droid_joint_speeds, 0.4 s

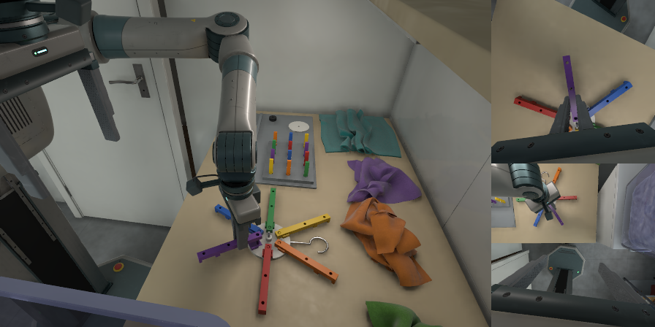R joints 124 25 -95 124 -59 81 -85, 412 -54 358, 0 0 -100, 0 -100 0, 128. L joints 90 24 -110 97 88 -70 -66, 600 93 46, 0 0 -100, -65 76 0, 15. Torso joints 767. Base. Camera 753 -278 592, -27 74 -62, 95 32 -3

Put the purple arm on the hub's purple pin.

[0.00, 0.00, 0.00, 0.00, 0.00, 0.00, 0.00, 0.00, -0.03, -0.01, -0.01, -0.03, -0.02, 0.02, -0.01, 1.00, 0.000, 0.000, 0.000, 0.000]
